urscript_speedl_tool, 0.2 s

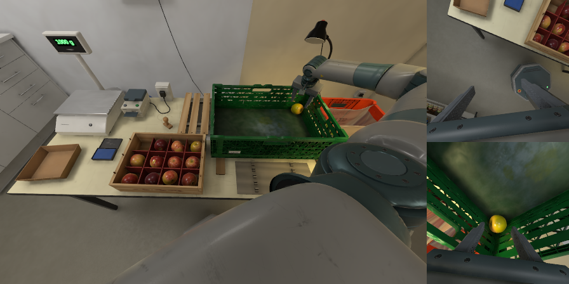R 507 547 675, 29 92 26, -69 2 72, 74. L -541 334 -27, 0 100 0, 88 0 48, 128. Base. Head -29 55. Camera 683, 0 82 58, 100 0 0

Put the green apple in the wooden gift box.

speedl(in_tool([0.005, 0.002, 0.144, 0.00, 0.00, 0.00]), a=5) # right
rq_move(108) # right
speedl(in_tool([0.000, 0.000, 0.000, 0.00, 0.00, 0.00]), a=5) # left
rq_move(0) # left
set_base([0.000, 0.000, 0.00])
set_head([0.00, 0.00])
